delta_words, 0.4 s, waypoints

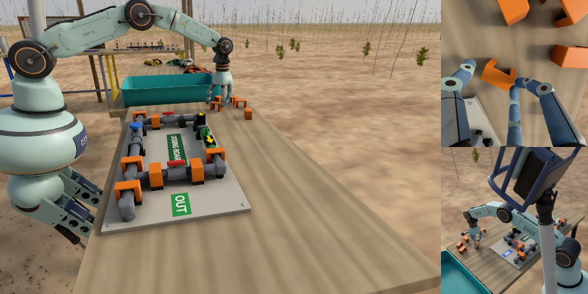R 7 339 1169, 0 100 0, 90 0 -44, 49, tips 0 -79 146, 8 5 147, -8 5 146. Base. Camera 1197, 0 43 90, 100 1 0

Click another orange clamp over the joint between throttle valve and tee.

R left 2 down 4 away 1 open 1t500500500i500500500m500500500 B500500500
